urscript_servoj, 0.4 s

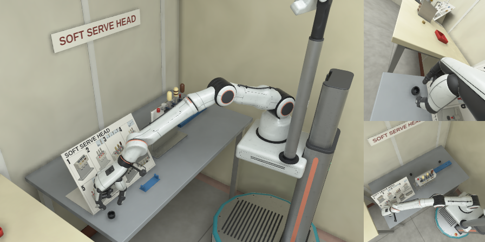R joints -56 62 55 -9 29 -5, 524 711 72, 0 0 -100, 59 81 0, 27, tips 21 33 176, 22 100 178, 9 62 105, -14 57 94, -30 55 85. Torso joints 528. Base. Camera -223 1450 1128, 41 -74 -53, -87 -50 1
servoj([-0.9704, 1.0839, 0.9669, -0.1647, 0.5140, -0.0801])
rq_move(204)
set_thumb([0.021, 0.033, 0.176])
set_index([0.022, 0.100, 0.178])
set_middle([0.009, 0.062, 0.105])
set_ring([-0.014, 0.057, 0.094])
set_little([-0.030, 0.055, 0.085])
set_torso([0.528])
set_base([0.000, 0.000, 0.0000])

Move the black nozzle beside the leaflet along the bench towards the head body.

servoj([-0.9790, 1.1504, 0.9321, -0.1835, 0.4773, -0.0308])
rq_move(205)
set_thumb([0.021, 0.032, 0.176])
set_index([0.021, 0.100, 0.178])
set_ring([-0.014, 0.058, 0.093])
set_base([0.000, 0.000, -0.0001])
